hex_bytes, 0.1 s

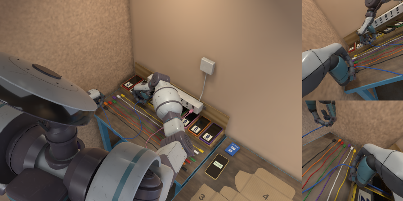R -85 1140 1077, -12 99 -8, -75 -4 67, 0, tips 25 45 133, 27 70 136, 9 56 79. L -317 1096 1007, 21 95 22, -54 30 -79, 0, tips 24 -46 133, 28 -66 135, 9 -54 89. Base. Camera 1177, -1 72 69, 100 1 0

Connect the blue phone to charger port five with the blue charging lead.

7E1804804800800800FFF800800800800800800800800800800800800800800800FFF800800800800800800800800800800800800
